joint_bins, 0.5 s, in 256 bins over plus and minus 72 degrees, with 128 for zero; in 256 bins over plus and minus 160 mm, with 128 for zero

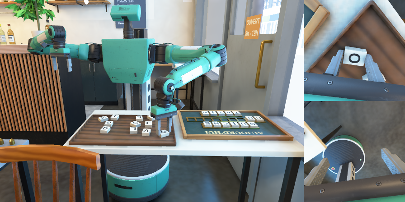R joints 109 70 -84 133 -69 103 -104, 387 -300 254, 0 0 -100, -18 -98 0, 110. L joints 96 56 -111 96 92 -73 86, 602 362 27, 0 -1 -100, 73 -68 1, 46. Torso joints 564. Base. Camera 1423 530 429, -92 -25 -30, -26 97 -1

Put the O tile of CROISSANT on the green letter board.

128 128 128 128 128 128 128 255 130 129 130 130 129 125 128 79 128 128 128 128
